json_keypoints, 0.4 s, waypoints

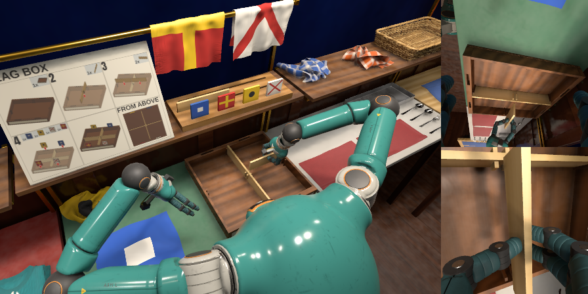R 443 -265 895, 37 1 -93, 93 -1 37, 1, tips 0 0 140, 12 19 146, -12 19 146. L 360 177 1024, 15 -49 -86, 98 21 5, 126, tips 0 75 145, 12 -74 147, -12 -74 147. Base. Camera -167 324 1795, 61 -34 -71, -48 -88 2
{"right": {"points": [398.9, -266.3, 1007.0, 432.8, -264.5, 891.4, 452.6, -264.8, 899.2], "thumb": [0.0, 0.4, 139.6], "index": [11.5, 18.9, 145.6], "middle": [-11.5, 18.7, 145.6]}, "left": {"points": [342.5, 235.3, 1127.0, 431.5, 191.9, 1027.3, 288.8, 161.2, 1020.4], "thumb": [0.0, 75.1, 145.5], "index": [11.5, -74.0, 146.6], "middle": [-11.5, -74.0, 146.6]}, "base": [0.0, 0.0, 0.000]}

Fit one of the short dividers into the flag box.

{"right": {"points": [401.0, -268.6, 1001.5, 433.0, -265.6, 885.5, 451.8, -265.7, 892.4], "thumb": [0.0, 11.5, 132.6], "index": [11.5, 1.9, 138.8], "middle": [-11.5, 2.7, 138.9]}, "left": {"points": [342.6, 235.3, 1126.9, 431.6, 191.9, 1027.3, 288.9, 161.2, 1020.3], "index": [11.5, -74.1, 146.5], "middle": [-11.5, -74.1, 146.5]}, "base": [0.0, 0.1, 0.000]}
